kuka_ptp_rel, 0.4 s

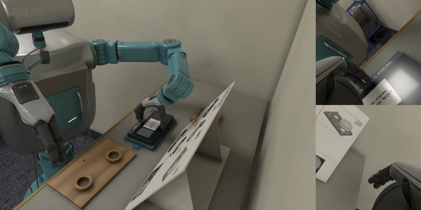R joints 124 41 -75 107 78 -97 64, 542 -165 1082, 0 0 -100, 100 0 0, 96, tips 15 -12 123, 21 106 124, 4 106 125. L joints 112 44 -99 91 129 -104 -115, 450 233 897, -1 0 -100, 96 26 0, 80, tips 15 1 125, 21 -97 125, 4 -91 125. Torso joints 180. Base. Camera 955 -267 1416, -59 61 -53, 70 71 5

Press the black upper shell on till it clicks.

R: PTP_REL {A1 -0.10, A2 0.00, A3 -0.06, A4 0.11, A5 -0.07, A6 0.05, A7 0.10}
L: PTP_REL {A1 4.29, A2 3.86, A3 0.67, A4 1.15, A5 3.99, A6 -1.41, A7 5.30}
L: GRIP(96.0)
L: SET_thumb({thumb_x 0.0, thumb_y 3.4, thumb_z -0.4})
L: SET_index({index_x 1.1, index_y -3.1, index_z -0.1})
L: SET_middle({middle_x 0.5, middle_y -1.6, middle_z 0.2})
SET_torso({t1 0.9})
